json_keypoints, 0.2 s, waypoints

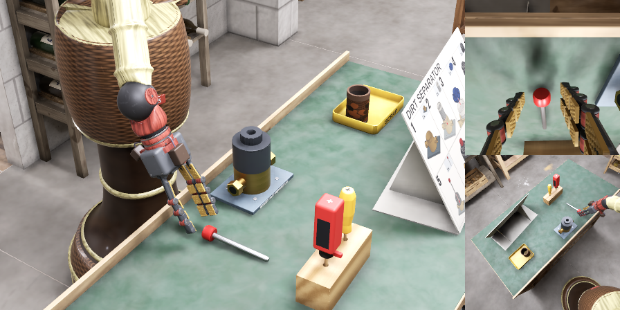R 764 -178 50, 42 20 -89, -45 89 -1, 56. Camera 1897 -740 1102, -71 41 -58, 52 85 -3
{"arm": {"points": [713.7, -202.1, 156.7, 780.9, -212.0, 50.8, 747.0, -144.1, 50.1]}}

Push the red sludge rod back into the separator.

{"arm": {"points": [721.1, -198.3, 140.2, 785.6, -202.1, 34.4, 758.0, -146.7, 33.8]}}
